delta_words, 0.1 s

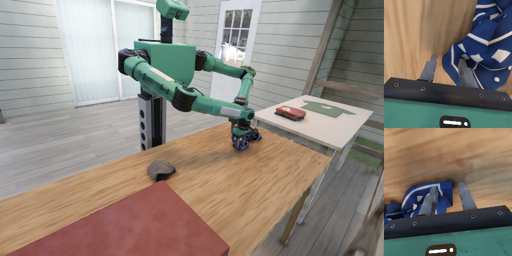R 321 563 954, 2 100 1, -80 2 -60, 40. L 332 563 1121, 1 100 -2, 67 -2 -75, 41. Base. Camera 1391, 3 44 90, 100 -7 0

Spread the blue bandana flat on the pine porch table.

R left 1 down 21 L left 1 down 19 B500500500
